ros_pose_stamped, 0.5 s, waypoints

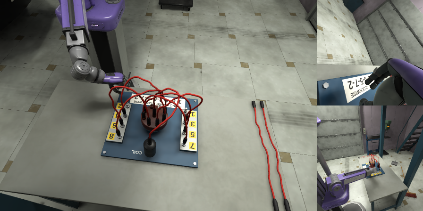R 478 330 93, 11 34 -93, -59 78 22, 28, tips 15 26 122, 23 69 123, 6 69 123, -8 31 78, -18 33 70. Base. Camera 1061 566 823, -57 -5 -82, -12 99 2
pose: {position: {x: 0.4784, y: 0.3296, z: 0.0931}, orientation: {x: -0.299, y: 0.937, z: 0.149, w: 0.106}}
gripper: {position: 0.0280}
thumb: {thumb_x: 0.0146, thumb_y: 0.0259, thumb_z: 0.1220}
index: {index_x: 0.0233, index_y: 0.0691, index_z: 0.1228}
middle: {middle_x: 0.0060, middle_y: 0.0686, middle_z: 0.1231}
ring: {ring_x: -0.0083, ring_y: 0.0311, ring_z: 0.0785}
little: {little_x: -0.0183, little_y: 0.0327, little_z: 0.0701}
base: {forward: 0.0000, left: 0.0000, turn_left: 0.000}

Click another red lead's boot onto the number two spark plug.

pose: {position: {x: 0.4777, y: 0.3301, z: 0.0933}, orientation: {x: -0.299, y: 0.937, z: 0.149, w: 0.106}}
gripper: {position: 0.0282}
thumb: {thumb_x: 0.0147, thumb_y: 0.0259, thumb_z: 0.1220}
index: {index_x: 0.0234, index_y: 0.0694, index_z: 0.1228}
middle: {middle_x: 0.0062, middle_y: 0.0690, middle_z: 0.1232}
ring: {ring_x: -0.0083, ring_y: 0.0313, ring_z: 0.0778}
little: {little_x: -0.0182, little_y: 0.0329, little_z: 0.0705}
base: {forward: -0.0327, left: 0.0972, turn_left: 0.000}
